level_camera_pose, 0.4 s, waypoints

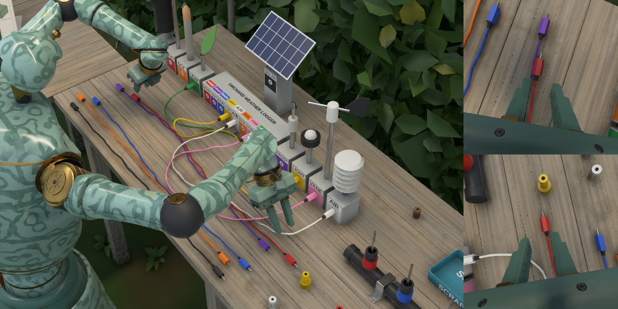R 81 1335 1091, 27 88 -39, -82 -1 -58, 27. L -322 1363 1672, -32 89 34, 73 0 68, 27. Base. Camera 2279, -2 71 71, 100 3 0
R520834523527588461418499442027 L420841668468589534573500568027 B500500500

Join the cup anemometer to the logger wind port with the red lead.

R523853516 L415851673451585517570527566027
